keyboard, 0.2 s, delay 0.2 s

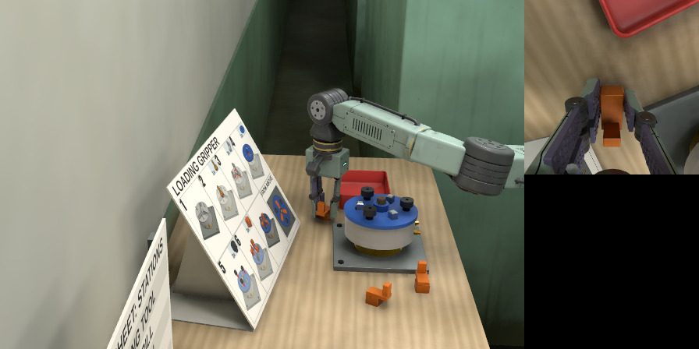R 145 768 1548, 1 100 0, 86 -1 -50, 25. Base. Camera 1656, 0 40 92, 100 0 0

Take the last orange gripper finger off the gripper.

> f1 z15
